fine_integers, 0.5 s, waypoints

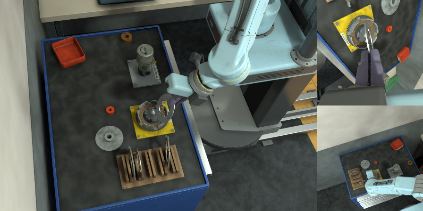R 441 343 149, 53 -10 -84, 85 -2 53, 1. Camera 653 800 935, -18 -49 -85, -97 23 7
44130,34285,14941,19111,18279,4469,137

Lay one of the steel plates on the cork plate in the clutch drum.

44522,31837,12599,16160,15648,8318,0
